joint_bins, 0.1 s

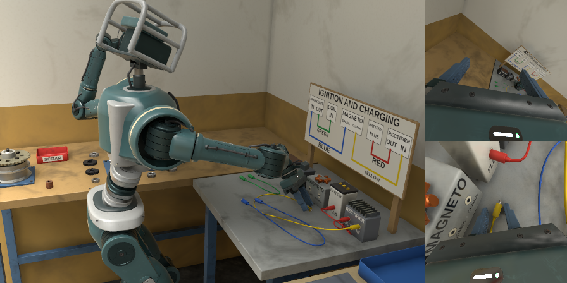R joints 77 18 -99 75 -133 91 118, 583 -170 16, 36 -49 -79, -81 -59 0, 34. L joints 124 130 -38 132 123 -87 -143, 172 416 463, 96 -5 -29, 7 -91 41, 110. Torso joints 406. Base. Camera -214 -1315 732, 33 88 -34, 94 -34 3

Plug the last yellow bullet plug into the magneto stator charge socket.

128 128 128 128 128 128 128 0 128 128 128 128 128 128 128 255 128 128 128 128
